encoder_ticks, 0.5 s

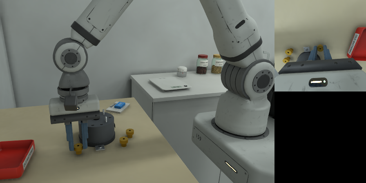R joints 1 27 113 0 40 -90, 545 -5 31, 0 0 -100, 100 0 0, 21. Torso joints 484. Base. Camera 552 519 343, -28 -90 -32, -96 29 1
2055,2358,3330,2047,2504,1020,21,484,0,0,2048

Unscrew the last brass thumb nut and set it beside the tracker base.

2054,2364,3332,2045,2493,1056,12,484,0,0,2048
